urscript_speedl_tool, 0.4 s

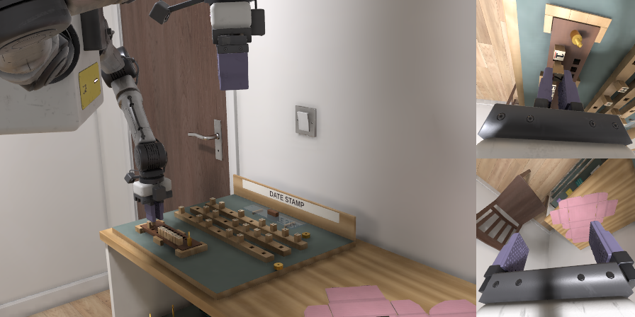R -13 113 874, 0 100 0, -5 0 100, 94. L -258 591 1605, 0 100 0, 80 0 60, 13. Base. Camera 1513, -1 26 97, 100 4 0

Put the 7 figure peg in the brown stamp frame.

speedl(in_tool([0.000, 0.000, 0.000, 0.00, 0.00, 0.00]), a=5) # right
rq_move(0) # right
speedl(in_tool([0.001, -0.003, 0.007, 0.00, 0.00, 0.00]), a=5) # left
rq_move(255) # left
set_base([0.000, 0.000, 0.000])
